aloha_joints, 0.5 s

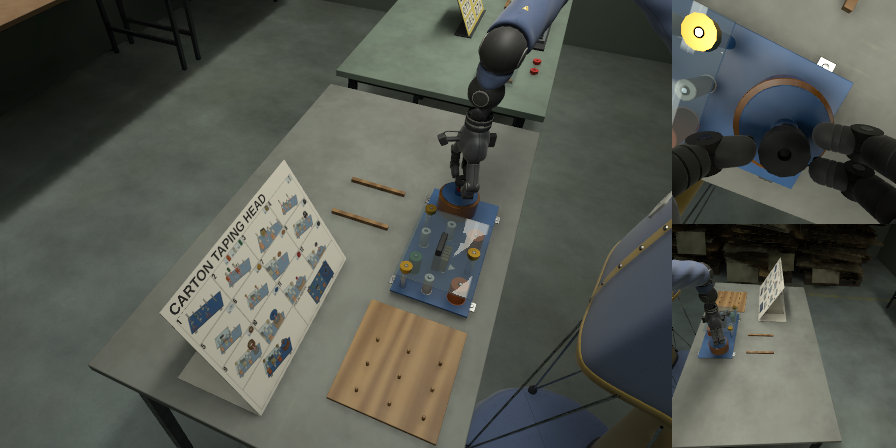R joints 120 39 -123 137 -65 7 -120, 531 -180 108, -1 0 -100, 55 -84 0, 41, tips 0 -33 158, 15 31 160, -15 31 160. Torso joints 647. Base. Camera 285 739 903, 39 -57 -73, -82 -57 0
[2.102, 0.675, -2.150, 2.386, -1.128, 0.125, -2.103, 0.27, 0.000, -0.033, 0.158, 0.015, 0.031, 0.160, -0.015, 0.031, 0.160, 0.647, 0.000, 0.000, 0.000]

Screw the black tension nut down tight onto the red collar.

[2.117, 0.668, -2.171, 2.387, -1.111, 0.129, -2.906, 0.27, 0.000, -0.033, 0.158, 0.015, 0.031, 0.160, -0.015, 0.031, 0.160, 0.647, 0.000, 0.000, 0.000]
